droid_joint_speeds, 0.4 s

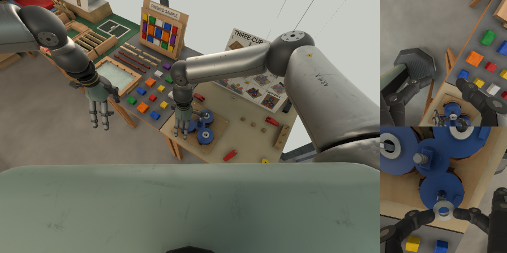R joints 83 6 -108 92 -71 -8 10, 450 24 74, 1 0 -100, -97 25 -1, 25, tips 0 -22 128, 23 86 142, 0 21 131, -23 82 143. L joints 118 58 -126 121 -73 7 -43, 447 312 223, 0 -1 -100, 97 -22 1, 39, tips 0 29 145, 23 -102 129, 0 -27 146, -23 -102 129. Torso joints 877. Base. Camera 117 3 722, 42 -1 -91, -1 -100 0

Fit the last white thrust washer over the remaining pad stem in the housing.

[-0.01, 0.06, -0.02, 0.07, 0.02, -0.07, 0.01, 0.92, 0.000, 0.000, 0.000, 0.000, 0.000, 0.000, 0.000, 0.000, 0.000, 0.000, 0.000, 0.000, 0.00, 0.00, 0.00, 0.00, 0.00, 0.00, -0.01, 0.69, 0.000, 0.000, 0.000, 0.000, 0.000, 0.000, 0.000, 0.000, 0.000, 0.000, 0.000, 0.000, 0.000, 0.000, 0.000, 0.000]
